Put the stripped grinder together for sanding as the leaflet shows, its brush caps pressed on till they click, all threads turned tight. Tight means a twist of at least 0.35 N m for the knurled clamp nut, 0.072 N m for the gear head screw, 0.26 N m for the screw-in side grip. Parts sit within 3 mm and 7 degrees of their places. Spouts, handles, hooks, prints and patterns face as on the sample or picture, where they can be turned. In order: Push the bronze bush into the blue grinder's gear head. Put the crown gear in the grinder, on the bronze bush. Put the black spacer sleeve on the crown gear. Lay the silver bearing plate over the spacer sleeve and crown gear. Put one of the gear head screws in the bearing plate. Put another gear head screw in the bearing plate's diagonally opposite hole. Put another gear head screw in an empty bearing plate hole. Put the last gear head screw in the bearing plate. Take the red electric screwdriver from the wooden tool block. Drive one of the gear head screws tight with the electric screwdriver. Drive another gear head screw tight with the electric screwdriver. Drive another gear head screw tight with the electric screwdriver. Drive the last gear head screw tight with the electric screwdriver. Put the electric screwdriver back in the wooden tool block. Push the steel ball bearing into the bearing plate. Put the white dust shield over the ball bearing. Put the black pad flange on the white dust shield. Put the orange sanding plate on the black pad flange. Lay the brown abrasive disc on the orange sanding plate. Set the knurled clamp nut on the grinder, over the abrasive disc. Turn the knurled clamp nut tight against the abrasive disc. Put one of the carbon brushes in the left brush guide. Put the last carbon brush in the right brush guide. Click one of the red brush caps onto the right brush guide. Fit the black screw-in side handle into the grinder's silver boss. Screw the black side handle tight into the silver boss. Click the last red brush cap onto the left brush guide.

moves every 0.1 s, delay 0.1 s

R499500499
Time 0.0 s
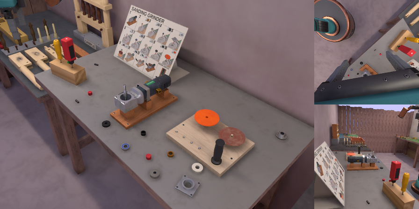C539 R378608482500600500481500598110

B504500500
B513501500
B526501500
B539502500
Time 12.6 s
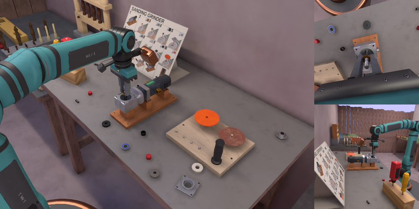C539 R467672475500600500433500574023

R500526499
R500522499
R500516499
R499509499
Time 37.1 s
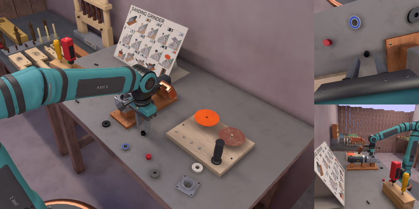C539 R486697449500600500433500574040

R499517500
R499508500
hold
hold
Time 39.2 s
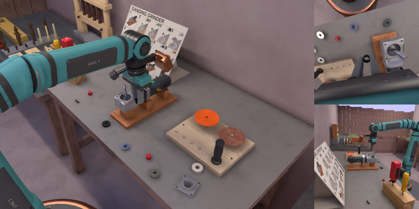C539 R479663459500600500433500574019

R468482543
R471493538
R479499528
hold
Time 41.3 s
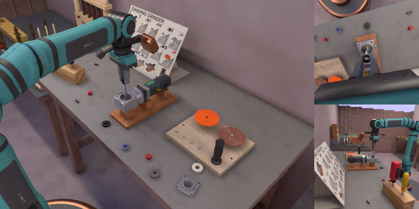C539 R467659475499600500433500574019

R499531500
R499526500
R499518500
R499510499
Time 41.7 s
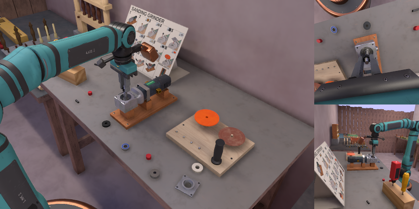C539 R467668475499600500433500574019

hold
hold
hold
R499509499
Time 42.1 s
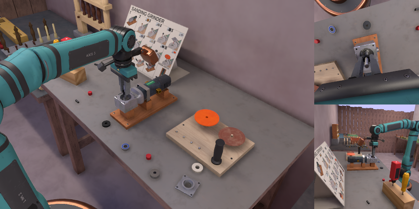C539 R467670475500600500433500574019

R499517499
R499521499
R499518499
hold
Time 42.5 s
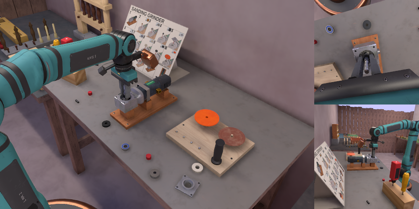C539 R467676475499600500433500574019

R499505499
hold
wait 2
R500500499500500500510
R500500499500500500507
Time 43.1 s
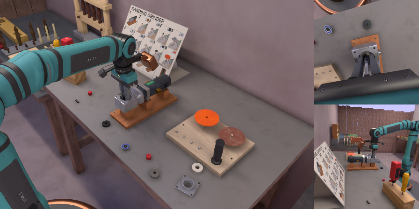C539 R467677475500600500433500574019

hold
R500500499500500500497
hold
hold
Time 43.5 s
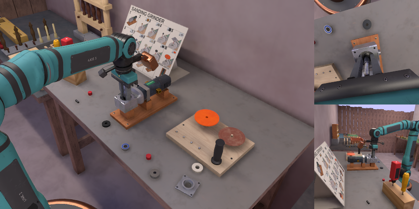C539 R467677475500600500433500574024

R499487499
R499473499
R499455499
R500445498500500500503
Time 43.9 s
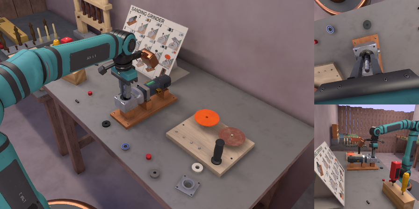C539 R467670475500600500433500574024

R506447490500498500500
R513455479500496500533
R523471464500493500500
R530485453500492500500
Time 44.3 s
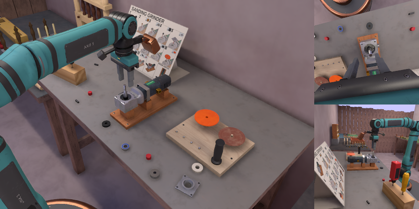C539 R470655471500600500431499572058

R534498446500492500500
R536507444500492499500
R536514443499491499500
R536518444499491499500
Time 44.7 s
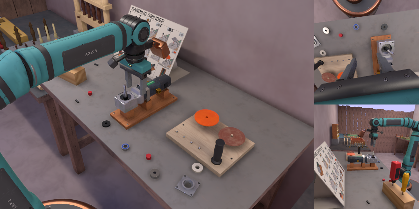C539 R481654454499600501424499566060

R536521445499491499500
R535522446500492499500
R535525446500492499500
R535526446499491500500
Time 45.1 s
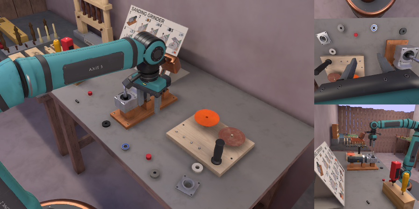C539 R493661436500600501418499558060

R535528446499491500500
R534529447499491499500
R534530448499492499500
R533531448499492499500
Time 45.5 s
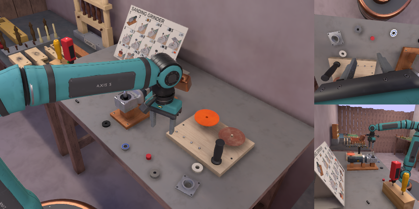C539 R505670418499600501413499549060

R533533449499491500500
R533534449500491499500
R533535451500491499500
R531536453499492499500
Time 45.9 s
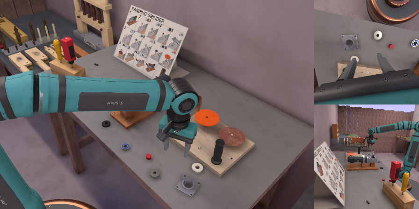C539 R516681401500600501408499540060

R526534461499493499500
R519530470499494500500
R510520482
hold
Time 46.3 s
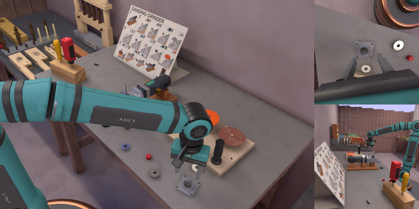C539 R525692388499600500405499532060

R501503497
hold
hold
hold
R499510500
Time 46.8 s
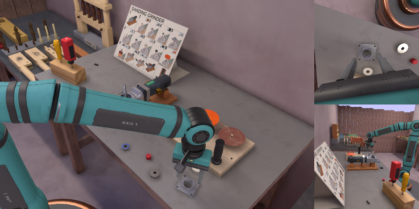C539 R525693388500600500405500532060

R499521500
R499527500
R499525500
R500517500
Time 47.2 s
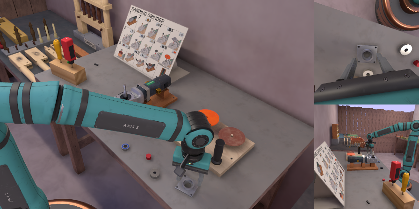C539 R525698388500600500405500532060

hold
R499503500
hold
hold
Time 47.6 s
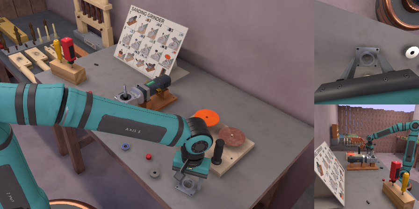C539 R526702388500600500405500532060

hold
R499500500500500499471
hold
hold
hold
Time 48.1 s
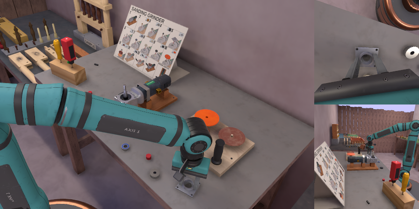C539 R525703388500600500405500532040

R499498500
R499488501
R497475504
R490463513500501500500
R482457524500503500500
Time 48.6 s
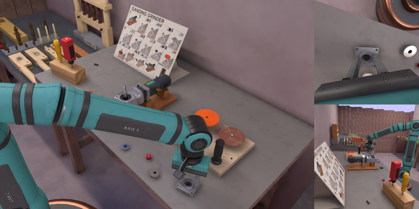C539 R525699388501600500405500532040

R475455535500504500500
R471458542500504500500
R469461546501504501500
R467464548501504501500
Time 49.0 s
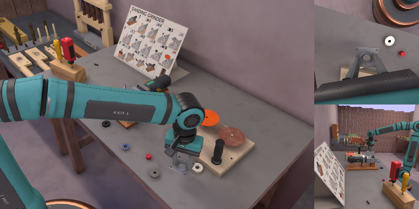C539 R519685398501600499406501535040

R466466549501504501500
R465468550501504500500
R465470551500504500500
R464471551500504500500
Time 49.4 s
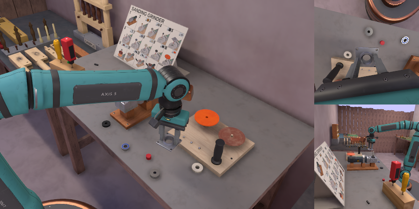C539 R508673414500600500408500539040

R464472552501504500500
R464473552501504500500
R464474553501504501500
R463476553501504501500
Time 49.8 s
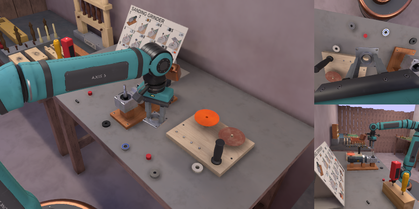C539 R495663434501600500410501544040

R463478554501504501500
R462480554501504500500
R462482555500504500500
R462485555500504500500
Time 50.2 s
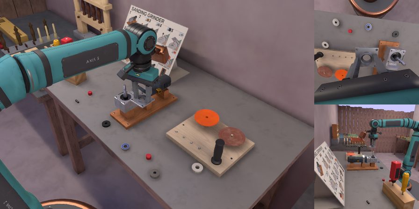C539 R484656449500600500412501548040

R463491555500505501500
R464497553501504501500
R471507542501504501500
R480514529
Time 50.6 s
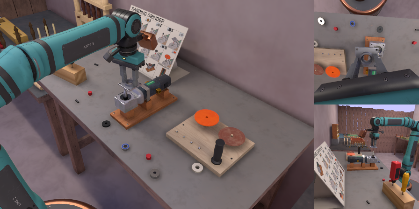C539 R471652469500600500415501553040

R489514515
hold
R498503502
hold
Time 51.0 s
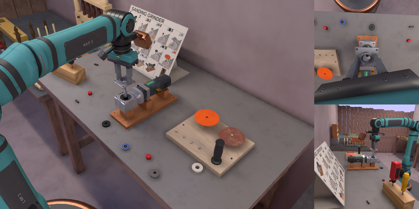C539 R467656475500600500416500554040

R499500500
hold
R499505500
R499515500
R499527500
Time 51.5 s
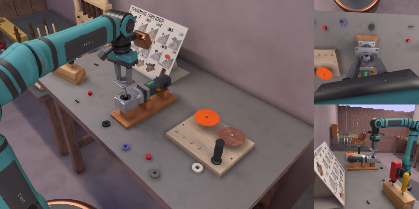C539 R467657475500600500416500554040

R499536499
R499537499
R499533499
R500525499
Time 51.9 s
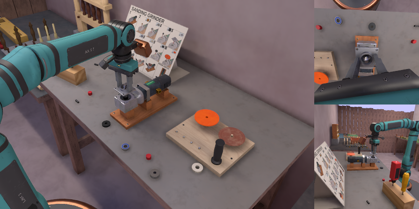C539 R467667475500600500416500554040

R500518499
R500511499
hold
R499502500
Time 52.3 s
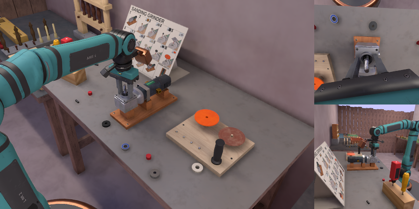C539 R467674475500600500416500554040

hold
hold
R499500499
R499500499500500500516
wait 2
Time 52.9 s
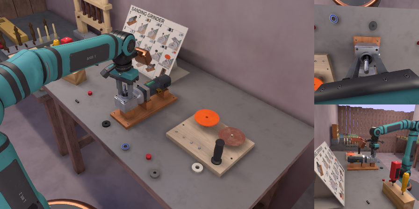C539 R467675475500600500416500554041

hold
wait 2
R499487499
R499472499
R500454499500501500500
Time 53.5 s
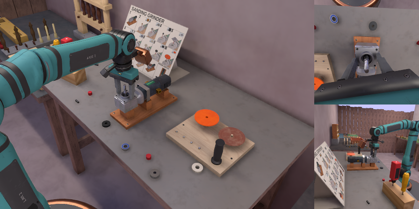C539 R467671475500600500416500554056

R501443499500503500500
R504436498500508500500
R508434495500513500466
R517437490500517500500
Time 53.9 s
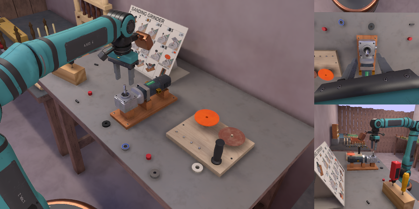C539 R468651475500600500420500560041

R526442485500519500500
R538454478500520500500
R547468474500520500500
R554486470500520500500
